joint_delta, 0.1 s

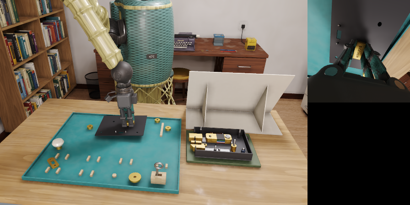R joints 141 24 16 129 118 29 166, 569 -196 51, 1 6 -100, -95 32 1, 24. Torso joints 624. Base. Camera 1492 -305 641, -85 21 -48, 24 97 0

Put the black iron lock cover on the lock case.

R502501524484528533401476 B500500500
